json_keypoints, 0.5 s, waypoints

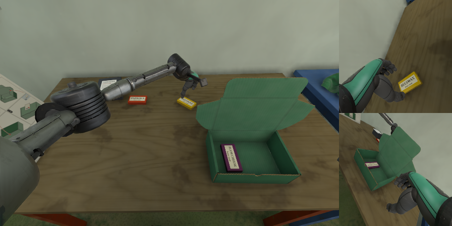R 381 -379 951, 15 15 -98, 69 69 21, 60, tips 15 9 125, 21 85 125, 4 84 125, -12 85 121, -27 87 109. L 699 96 864, 8 15 -98, -91 41 -1, 67, tips 15 -6 124, 21 -87 125, 4 -88 125, -13 -88 122, -27 -90 109. Base. Head 15 42. Camera 118 22 1333, 66 19 -73, 26 -97 -2
{"right": {"points": [363.1, -397.3, 1068.6, 353.6, -407.0, 942.8, 408.7, -351.5, 959.8], "thumb": [14.8, 9.4, 124.6], "index": [20.7, 84.5, 125.1], "middle": [3.9, 84.4, 125.2], "ring": [-12.4, 85.3, 121.4], "little": [-27.3, 87.3, 108.8]}, "left": {"points": [688.5, 77.5, 981.7, 659.1, 114.0, 863.0, 738.3, 77.9, 864.2], "thumb": [15.0, -5.7, 124.2], "index": [20.9, -87.5, 125.4], "middle": [3.8, -87.9, 125.2], "ring": [-12.7, -87.9, 121.8], "little": [-27.0, -90.1, 108.6]}, "base": [0.0, 0.0, 0.000], "head": [0.261, 0.734]}

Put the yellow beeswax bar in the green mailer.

{"right": {"points": [363.5, -398.0, 1068.1, 353.9, -407.7, 942.3, 409.0, -352.2, 959.4], "thumb": [14.9, 9.1, 124.7], "index": [20.7, 84.1, 125.1], "middle": [3.9, 84.3, 125.2], "little": [-27.3, 87.7, 108.8]}, "left": {"points": [688.2, 75.1, 909.3, 660.2, 113.2, 790.5, 739.1, 73.9, 792.0], "thumb": [15.4, -5.4, 124.2], "index": [20.8, -87.6, 125.4], "middle": [3.9, -87.8, 125.2], "ring": [-12.7, -88.1, 121.8]}, "base": [0.2, 0.1, 0.000], "head": [0.259, 0.733]}
